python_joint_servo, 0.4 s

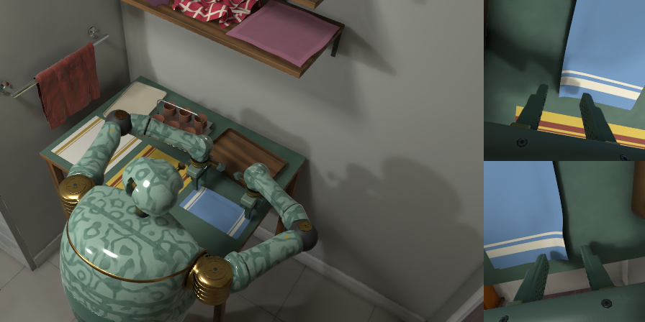R joints 98 30 -94 94 116 -100 4, 538 -126 35, -1 0 -100, 100 1 -1, 44. L joints 107 26 -107 93 118 -89 3, 536 109 35, 0 0 -100, -100 -1 0, 44. Torso joints 216. Base. Camera -390 -538 1455, 59 30 -75, 53 -84 8
right.servo_j([1.711, 0.518, -1.649, 1.633, 2.016, -1.746, 0.078])
right.gripper.move(0.044)
left.servo_j([1.868, 0.445, -1.869, 1.621, 2.061, -1.546, 0.053])
left.gripper.move(0.044)
torso.move(0.216)
base.move(0.000, 0.000, 0.000)

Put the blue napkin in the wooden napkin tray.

right.servo_j([1.669, 0.509, -1.653, 1.609, 1.973, -1.718, 0.054])
right.gripper.move(0.028)
left.servo_j([1.824, 0.438, -1.876, 1.605, 2.012, -1.516, 0.044])
left.gripper.move(0.028)
